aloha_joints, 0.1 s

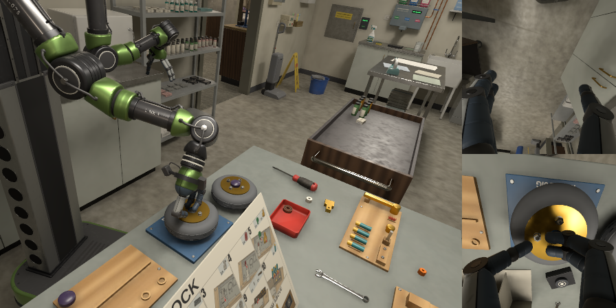R joints -5 29 51 -38 -91 -72, 620 -241 81, 1 1 -100, 17 99 1, 17, tips 0 -18 129, 12 17 130, -12 17 131. L joints 63 -8 118 -43 -110 -86, 166 550 193, 4 13 -99, -98 17 -1, 126, tips 0 75 145, 12 -74 147, -12 -74 147. Torso joints 845. Base. Camera 816 -837 648, -14 85 -50, 97 23 12
[1.102, -0.133, 2.067, -0.745, -1.929, -1.498, 1.00, 0.000, 0.075, 0.145, 0.012, -0.074, 0.147, -0.012, -0.074, 0.147, -0.086, 0.515, 0.892, -0.664, -1.593, -1.264, 0.14, 0.000, -0.018, 0.129, 0.012, 0.017, 0.130, -0.012, 0.017, 0.131, 0.845, 0.000, 0.000, 0.000]

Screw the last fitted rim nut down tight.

[1.101, -0.133, 2.067, -0.745, -1.929, -1.497, 1.00, 0.000, 0.075, 0.145, 0.012, -0.074, 0.147, -0.012, -0.074, 0.147, -0.088, 0.365, 1.113, -0.673, -1.258, -1.811, 0.14, 0.000, -0.018, 0.129, 0.012, 0.017, 0.130, -0.012, 0.016, 0.130, 0.845, 0.000, 0.000, 0.000]
